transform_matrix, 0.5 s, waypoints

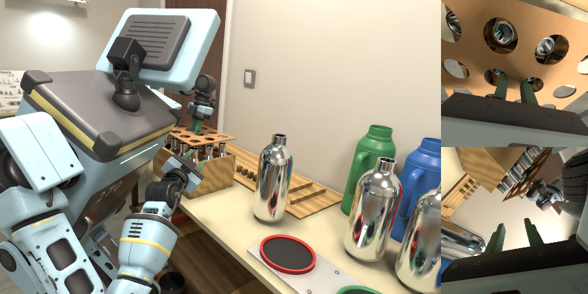R 262 176 214, 1 99 14, -84 -7 54, 41. L 140 449 209, -12 -19 -98, 85 -53 0, 24. Base. Camera 577 -617 542, -27 91 -32, 95 31 8
right matrix: -0.549 -0.836 0.009 0.262 0.123 -0.070 0.990 0.176 -0.827 0.544 0.142 0.214; gripper: 0.041
left matrix: 0.519 0.847 -0.116 0.140 0.826 -0.531 -0.189 0.449 -0.222 0.003 -0.975 0.209; gripper: 0.024
base: 0.000 0.000 0.000

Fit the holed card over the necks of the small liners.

right matrix: -0.897 -0.442 0.011 0.225 0.042 -0.059 0.997 0.222 -0.440 0.895 0.071 0.204; gripper: 0.030
left matrix: 0.519 0.847 -0.114 0.140 0.826 -0.531 -0.186 0.449 -0.218 0.003 -0.976 0.207; gripper: 0.014
